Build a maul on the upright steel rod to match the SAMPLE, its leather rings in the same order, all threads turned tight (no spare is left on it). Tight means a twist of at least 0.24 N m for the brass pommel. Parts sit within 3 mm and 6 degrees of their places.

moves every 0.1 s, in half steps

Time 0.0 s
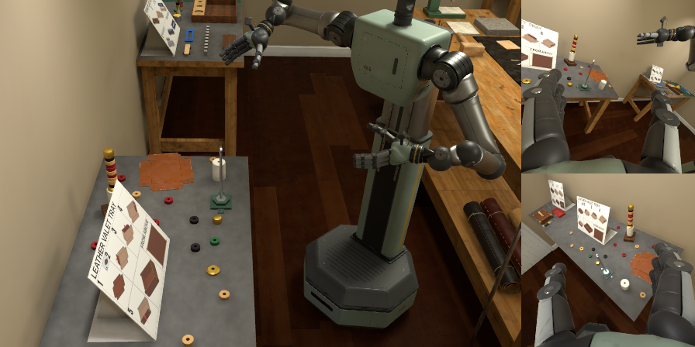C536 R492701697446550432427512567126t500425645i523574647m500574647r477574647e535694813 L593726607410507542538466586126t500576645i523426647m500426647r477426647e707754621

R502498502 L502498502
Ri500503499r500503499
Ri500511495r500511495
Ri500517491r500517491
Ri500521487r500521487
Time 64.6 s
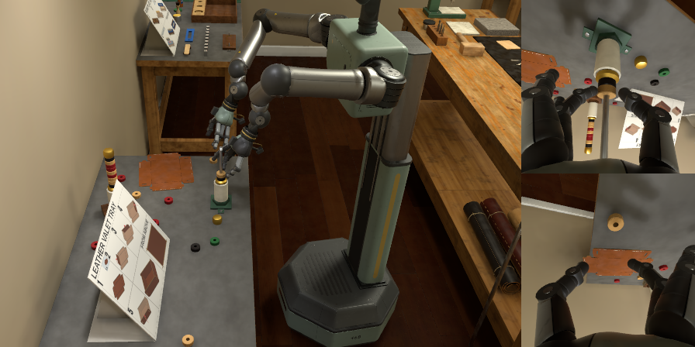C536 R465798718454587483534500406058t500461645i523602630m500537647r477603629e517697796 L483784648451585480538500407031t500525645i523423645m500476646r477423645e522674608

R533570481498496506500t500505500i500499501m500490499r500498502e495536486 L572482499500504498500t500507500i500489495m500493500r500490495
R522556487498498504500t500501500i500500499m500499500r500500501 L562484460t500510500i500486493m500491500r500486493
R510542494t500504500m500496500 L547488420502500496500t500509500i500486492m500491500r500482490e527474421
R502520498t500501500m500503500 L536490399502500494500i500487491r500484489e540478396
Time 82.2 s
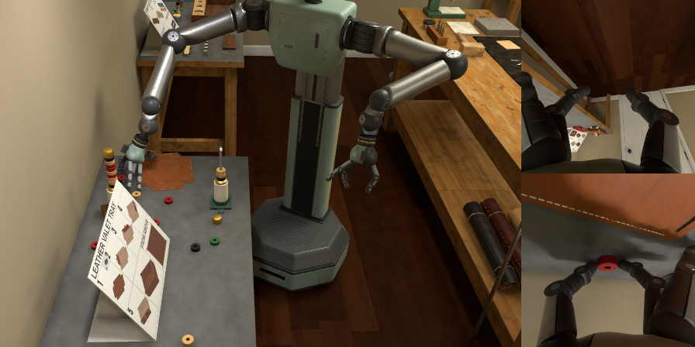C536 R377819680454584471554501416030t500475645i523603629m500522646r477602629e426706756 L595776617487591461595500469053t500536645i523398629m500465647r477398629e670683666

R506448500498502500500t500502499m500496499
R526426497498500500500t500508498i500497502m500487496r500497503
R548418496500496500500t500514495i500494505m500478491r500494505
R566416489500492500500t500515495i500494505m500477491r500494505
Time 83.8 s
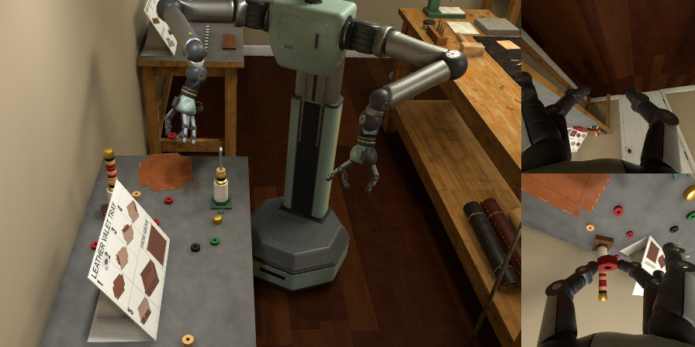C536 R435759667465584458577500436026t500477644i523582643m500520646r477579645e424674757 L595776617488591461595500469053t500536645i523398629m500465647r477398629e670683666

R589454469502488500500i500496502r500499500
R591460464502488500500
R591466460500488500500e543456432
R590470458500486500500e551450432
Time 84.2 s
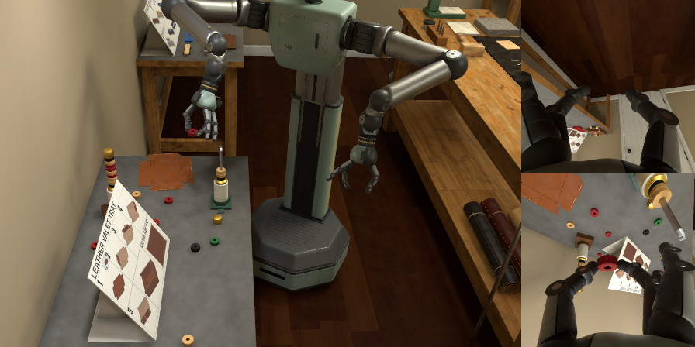C536 R455750659469584455582500443026t500477644i523579645m500520646r477578645e431666743 L595776617488591461595500469053t500536645i523398629m500465647r477398629e670683666

R588474459500488500500e550468436
R585478461500488498500e554468442
R573484467500490498500e550468452
R555498476500494500500e539486460
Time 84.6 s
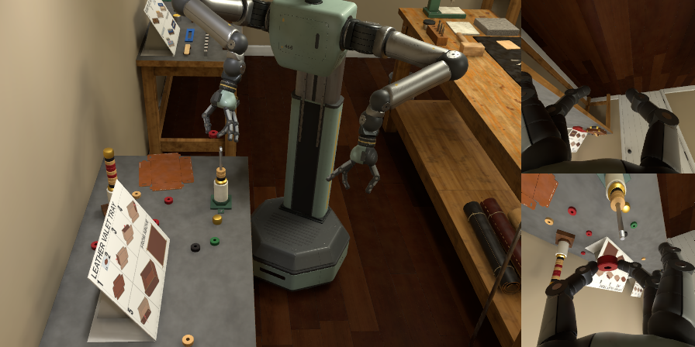C536 R473745650473584453587500451026t500477644i523578645m500520646r477578645e443658730 L595777617487591461595500469053t500536645i523398629m500465647r477398629e670683666

R537512485498496500500e527506467
R518518493
R504514500
R496510504
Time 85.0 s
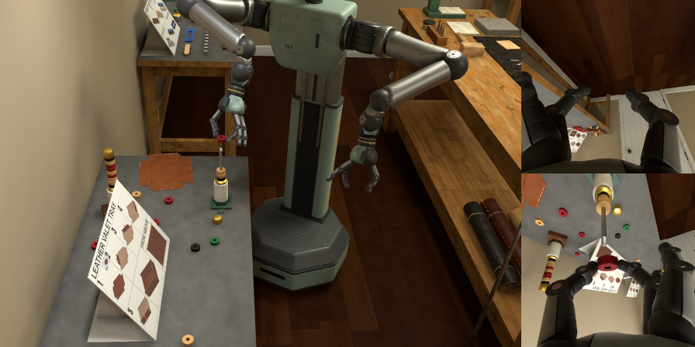C536 R478749647474584452588500452026t500477644i523578645m500520646r477578645e446659726 L595777617487591461595500469053t500536645i523398629m500465647r477398629e670683666

R498506504
R500504504
hold
R498502502
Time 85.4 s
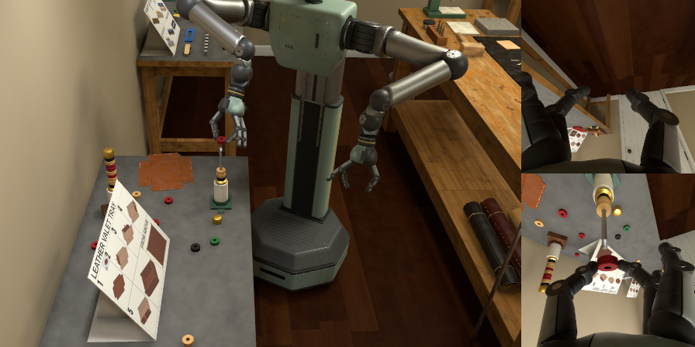C536 R478750647474584452588500452026t500477644i523578645m500520646r477578645e446660726 L595776617487591461595500469053t500536645i523398629m500465647r477398629e670683666

hold
R498498504
hold
hold
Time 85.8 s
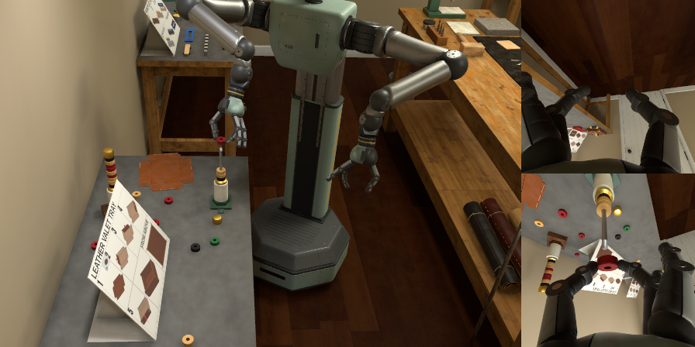C536 R478750647474584452588500452026t500477644i523578645m500520646r477578645e446660726 L595776617487591461595500469053t500536645i523398629m500465647r477398629e670683666

hold
R498498504
hold
hold
R498498504
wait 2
R498512504
R496522506
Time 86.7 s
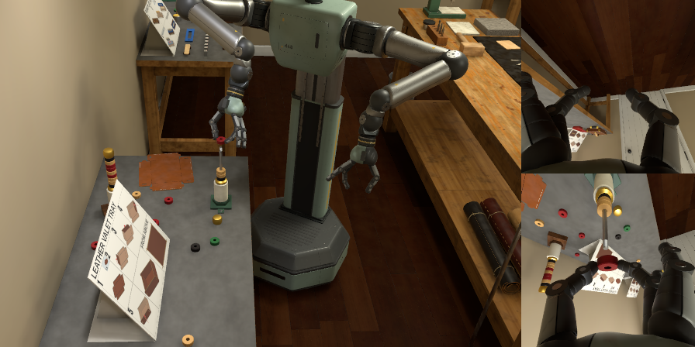C536 R478751647474584452588500452026t500477644i523578645m500520646r477578645e445661726 L595776617487591461595500469053t500536645i523398629m500465647r477398629e670683666

R496522506
R498514504
R498510504
R500508504
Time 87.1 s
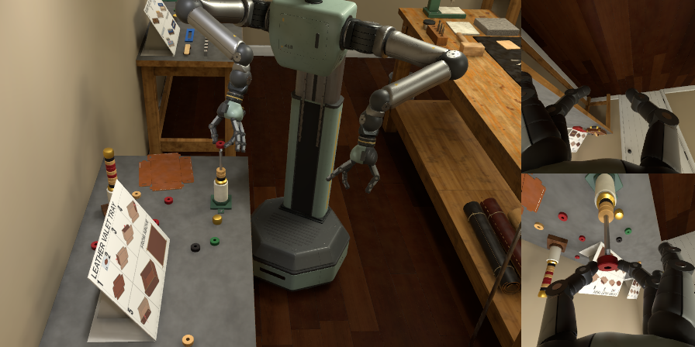C536 R477755648474584452588500452026t500477644i523578645m500520646r477578645e445663725 L595776617487591461595500469053t500536645i523398629m500465647r477398629e670683666

R500508502
R500506502
hold
hold
